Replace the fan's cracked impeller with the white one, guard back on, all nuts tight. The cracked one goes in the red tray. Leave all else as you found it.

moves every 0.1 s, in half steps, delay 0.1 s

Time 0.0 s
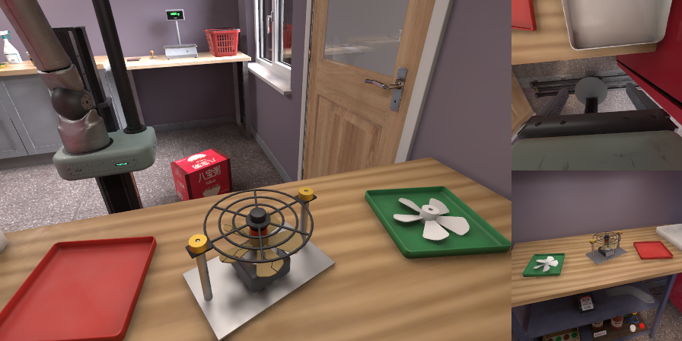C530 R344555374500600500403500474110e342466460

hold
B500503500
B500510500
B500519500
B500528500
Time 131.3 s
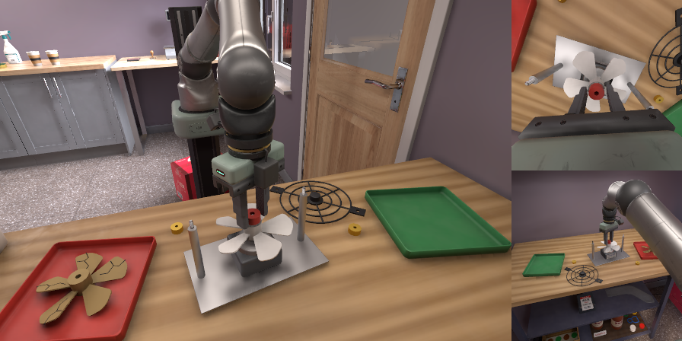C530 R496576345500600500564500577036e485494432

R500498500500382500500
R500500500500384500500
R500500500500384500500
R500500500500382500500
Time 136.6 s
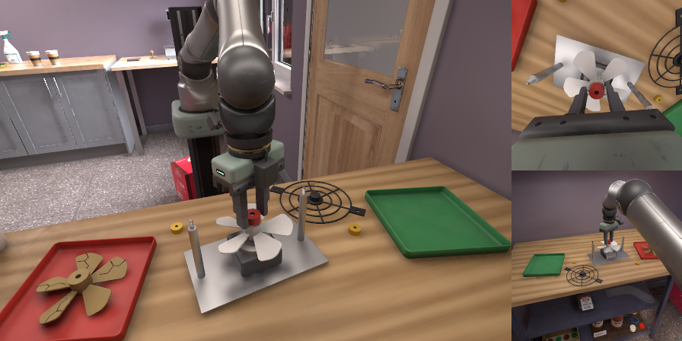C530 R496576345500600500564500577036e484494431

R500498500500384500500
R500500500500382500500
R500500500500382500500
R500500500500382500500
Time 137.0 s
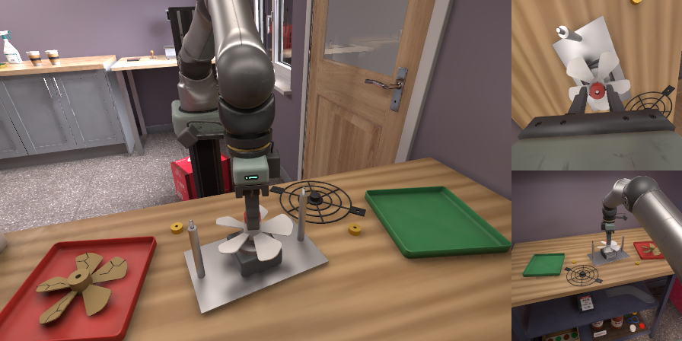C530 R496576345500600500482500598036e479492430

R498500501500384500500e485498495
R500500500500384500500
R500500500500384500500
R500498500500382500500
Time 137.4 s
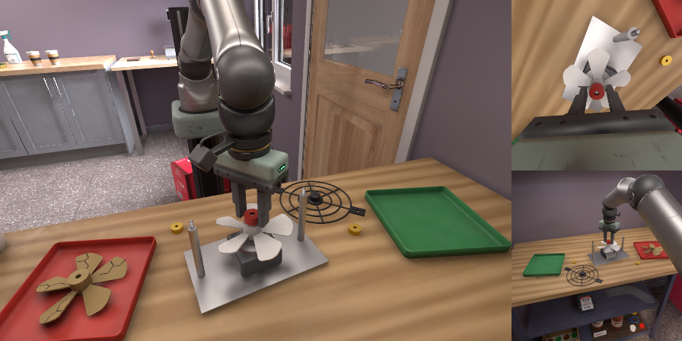C530 R496576345500600500412500547036e475492429

R500500500500382500500
R500500500500384500500
R500502500500384500500
R500500500500384500500
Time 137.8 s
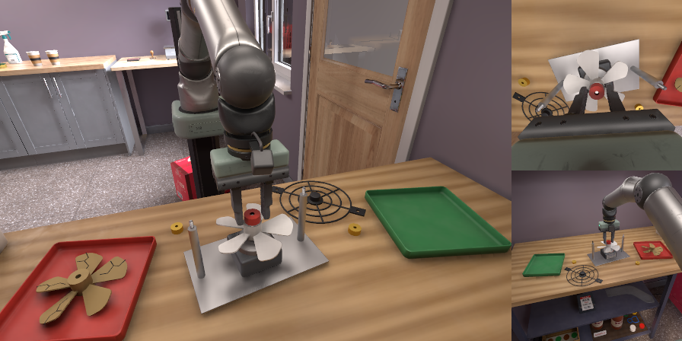C530 R496576345500600500408500460036e470491428

R500500500500384500500
R500500500500384500500
R500500500500382500500
R500500500500382500500
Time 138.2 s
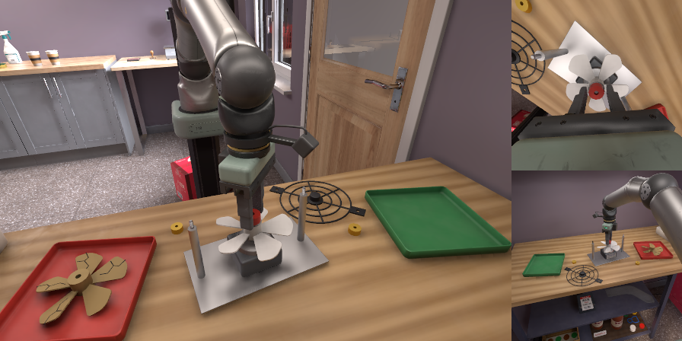C530 R496576345500600500485500401036e464492425

R500500500500384500500
R500500500500384500500
R500500500500384500500
R500500500500384500500
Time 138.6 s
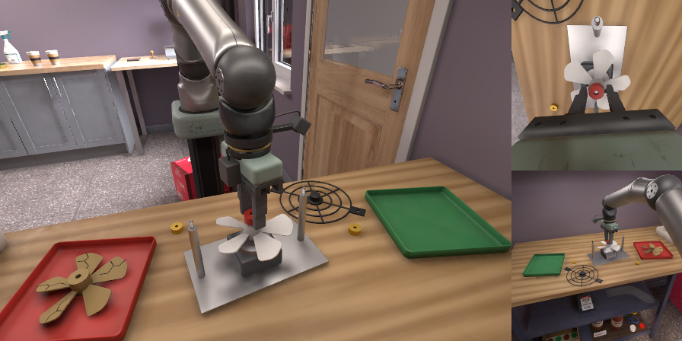C530 R496576345500600500559500419036e461493424

R500500500500390500464
R500500500499432498500
R500500500
R500500500500498500500
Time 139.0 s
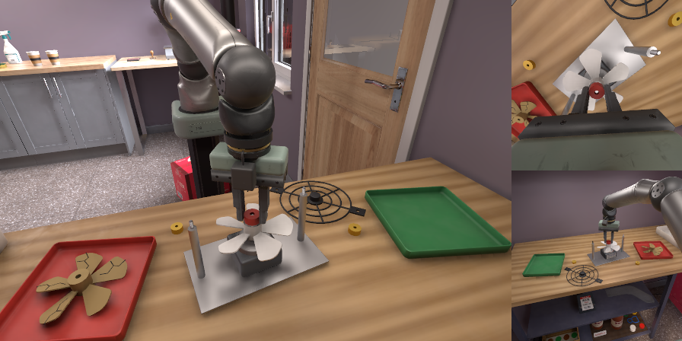C530 R496576345500600500598500480028e457494423

hold
hold
R500500500500550500500
R500500500500600500500
R500500500500614500500
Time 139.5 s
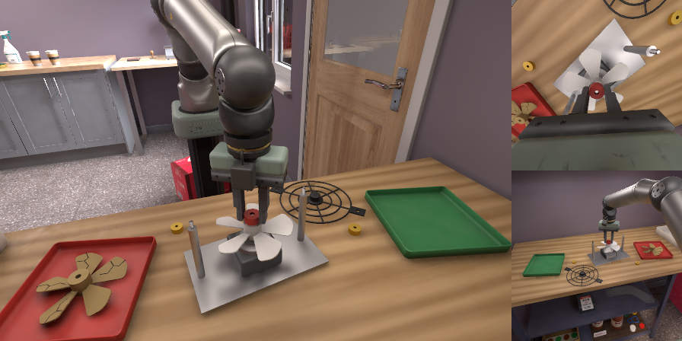C530 R496576345500600500594500466028e458494423

R500500500500616500500
R500500500500618500500
R502500499500616500500
R502500499500616500500
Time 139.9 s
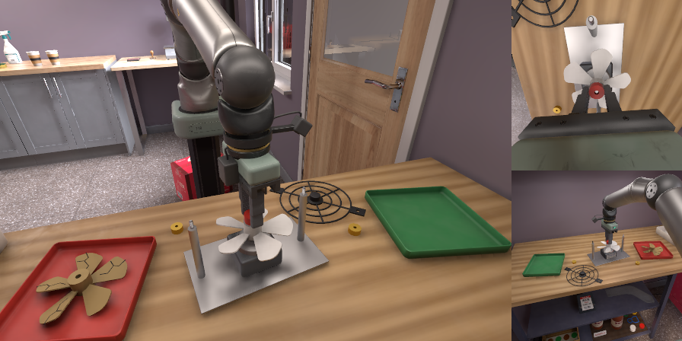C530 R496576345500600500533500406028e462492425

R502500499500618500500
R502500499500618500500
R501500497500616500500
R501500497500616500500
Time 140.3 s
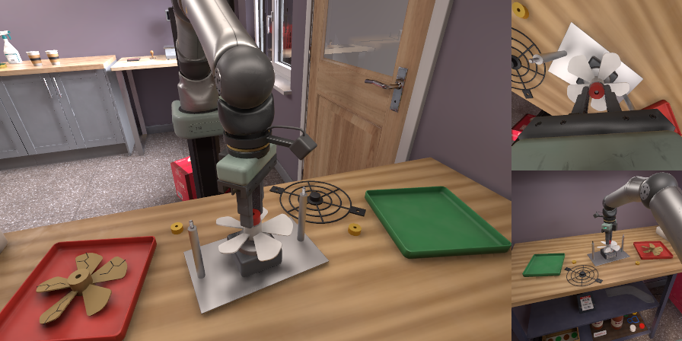C530 R496576345500600500447500415028e467491427

R501500497500618500500
R501500497500618500500
R501500497500618500500
R501500497500616500500
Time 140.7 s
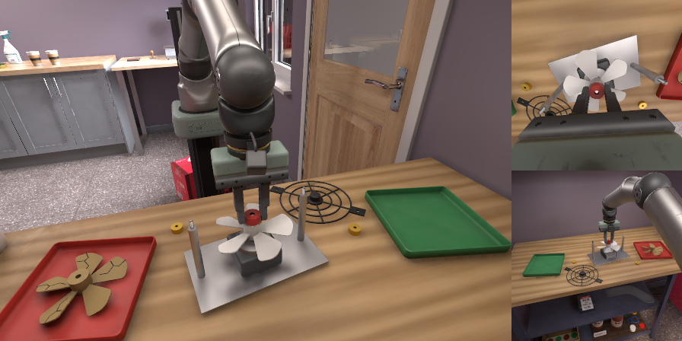C530 R496576345500600500401500489028e472491428

R501500497500616500500
R501500497500618500500
R499502498500616500500
R499502498500616500500
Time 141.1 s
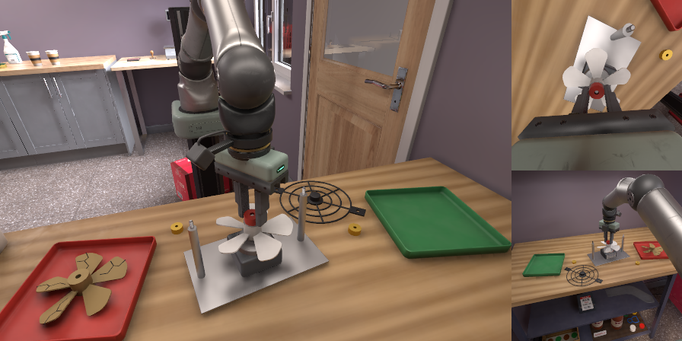C530 R496576345500600500429500571028e477492430

R499502498500616500500
R499502498500618500500
R499502498501618502500
R499502498501616502500
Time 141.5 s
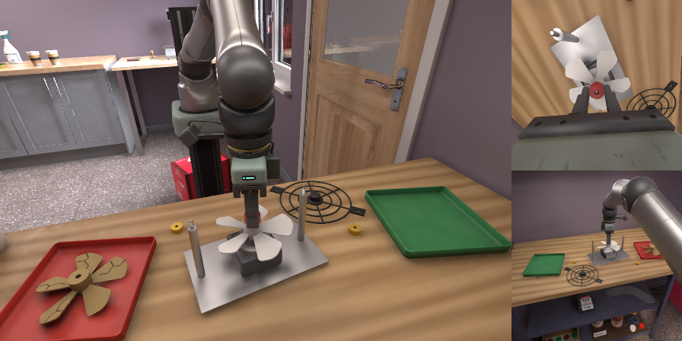C530 R496576345500600500522500598028e483494431

R499502498500608500510
R499500498500568500508
hold
R498502501500504500500
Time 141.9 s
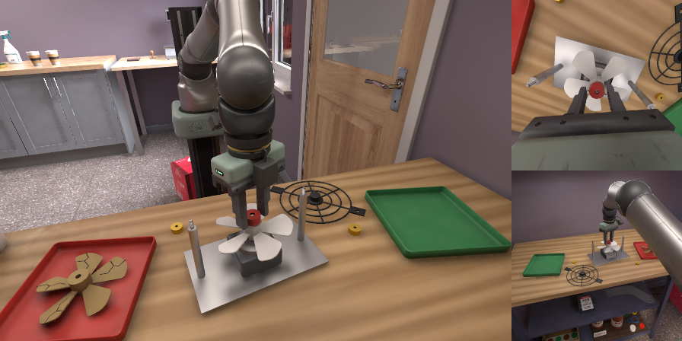C530 R496576344500600500575500567036e485495432

R499502503500492500500
R501500502500450500500
R500500500500406500500
R499500498500386500500
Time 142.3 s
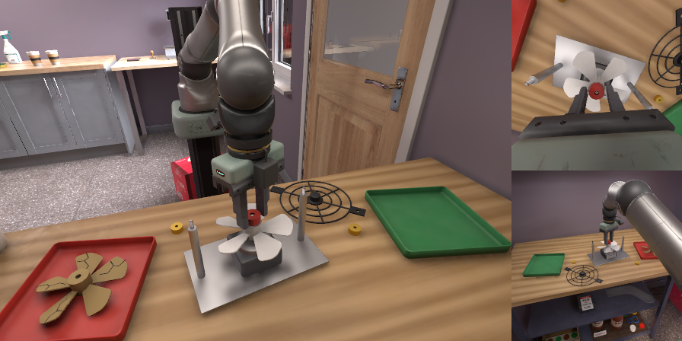C530 R496576345500600500564500577036e484494432

R500498500500382500500
R500500500500384500500
R500500500500384500500
R500500500500384500500
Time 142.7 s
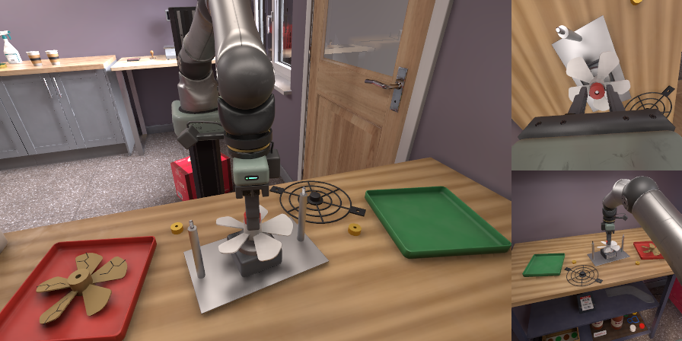C530 R496576345500600500481500598036e480493430

R500500500500382500500
R500500500500382500500
R500500500500384500500
R500500500500384500500
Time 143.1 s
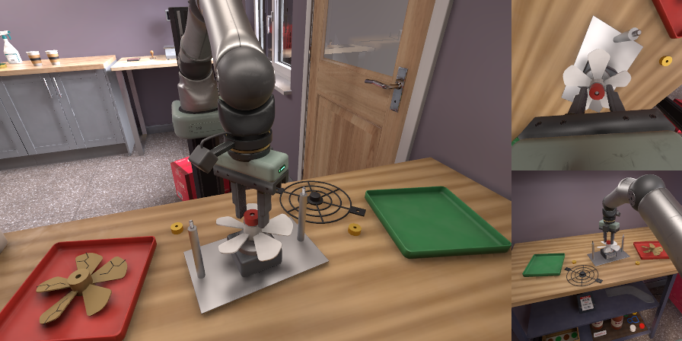C530 R496576345500600500407500536036e473492428

R500500500500384500500
R500500500500384500500
R500500500500384500500
R500500500500382500500
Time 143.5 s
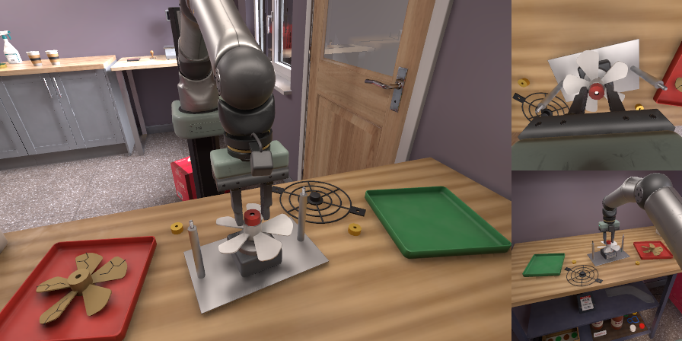C530 R496576345500600500413500450036e469491427

R500500500500382500500
R500500500500384500500
R500500500500384500500
R500500500500382500500
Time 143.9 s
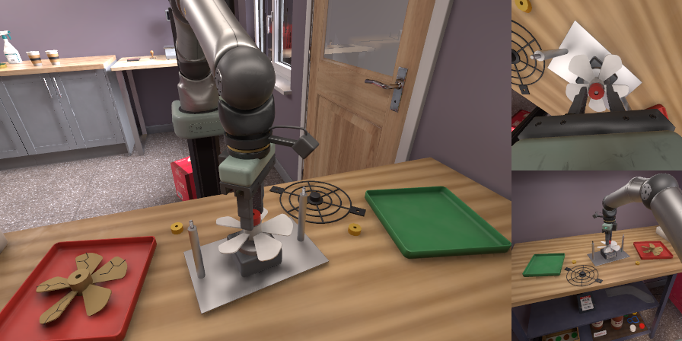C530 R496576345500600500474500403036e465492426

R500500500500384500500
R500500500500384500500
R500500500500384500500
R500502500500382500500
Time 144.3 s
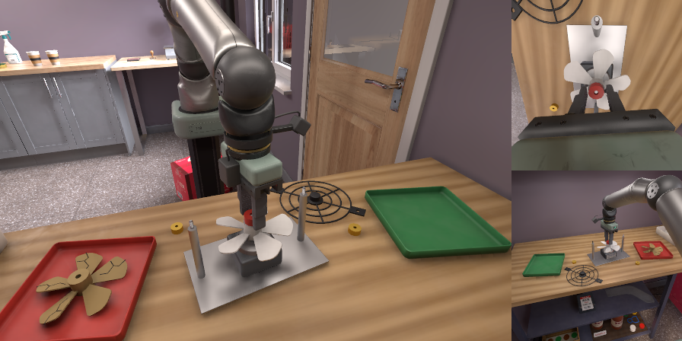C530 R496576345500600500559500419036e460493424

R500502500500390500464
R500500500500434500500
R500498500499478498500
hold
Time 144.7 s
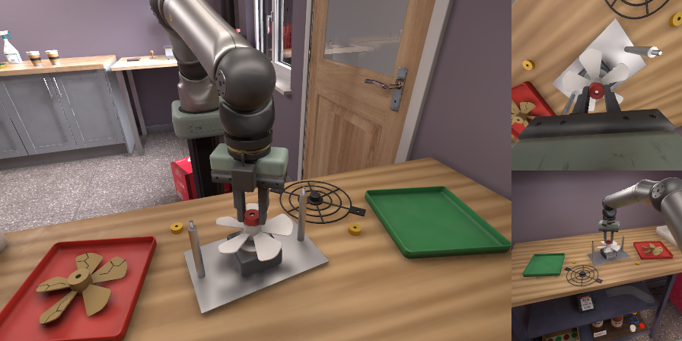C530 R496577345500600500598500480026e457495423

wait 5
R500496500
hold
hold
R500496500500544500500
R500496500500590500500
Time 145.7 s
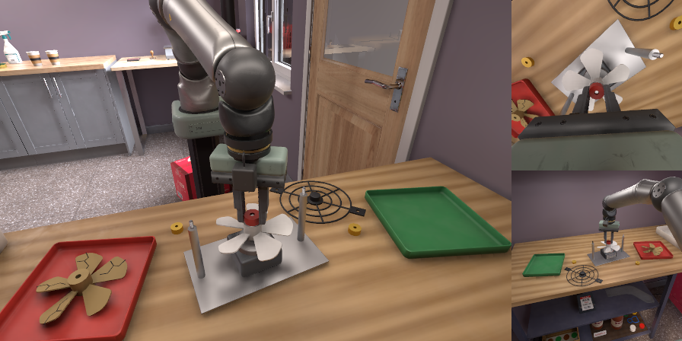C530 R496577345500600500597500477026e457494423

R500498500500604500500
R500498500500600500500
R500496500500576500500
R500496500500548500500
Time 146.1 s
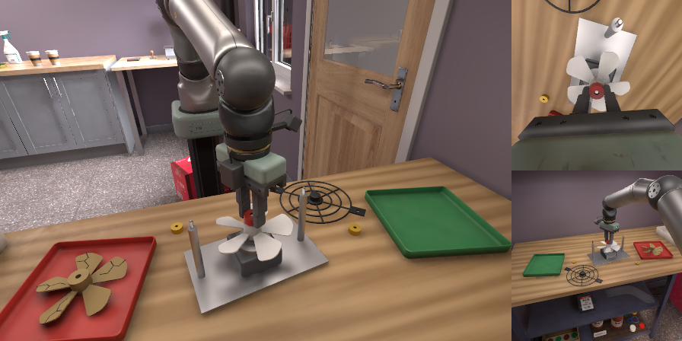C530 R496577345500600500561500421026e460493424

R502496499500536500500
R502496499500534500500
R502496499500536500500
R502496499500540500500
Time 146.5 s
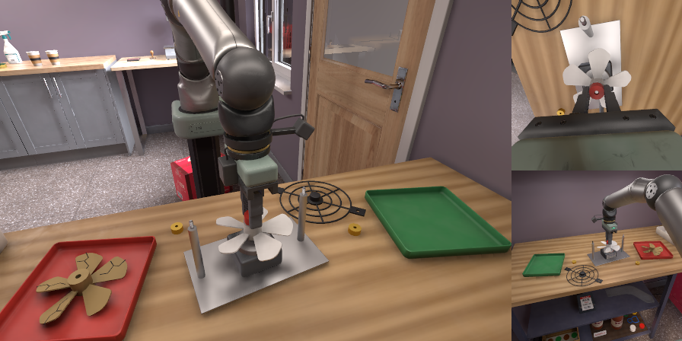C530 R496577345500600500532500405026e462493425

R502496499500564500500
R502496499500590500500
R502496499500602500500
R502498499500604500500
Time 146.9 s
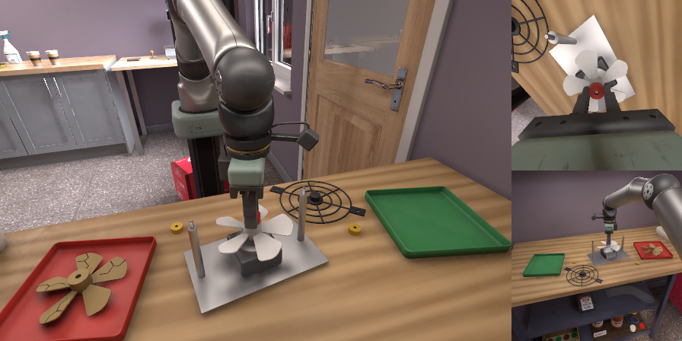C530 R495577345500600500474500403026e465492426

R501498497500606500500
R501498497500600500500
R501496497500574500500
R501496497500548500500
